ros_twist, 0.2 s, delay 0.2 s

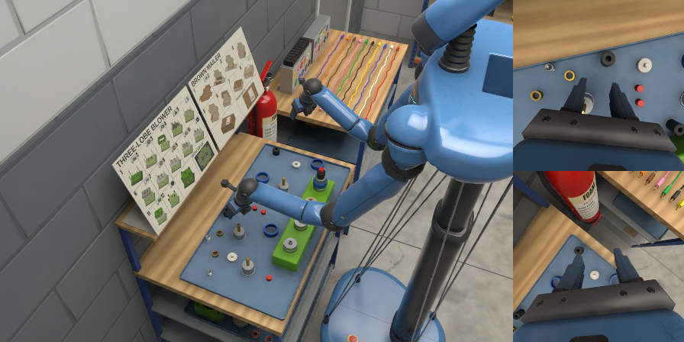R 569 -350 227, 31 -28 -91, -66 -75 0, 55. L 640 156 96, 38 -15 -91, -39 -92 -1, 43. Base. Camera 41 1214 1557, 30 -63 -71, -91 -41 -2

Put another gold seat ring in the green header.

right_twist: {linear: {x: 0.000, y: 0.000, z: 0.000}, angular: {x: 0.00, y: 0.00, z: 0.00}}
right_gripper: {position: 0.055}
left_twist: {linear: {x: 0.062, y: 0.092, z: -0.051}, angular: {x: -0.02, y: -0.01, z: 0.17}}
left_gripper: {position: 0.043}
cmd_vel: {linear: {x: 0.000, y: 0.000}, angular: {z: 0.00}}
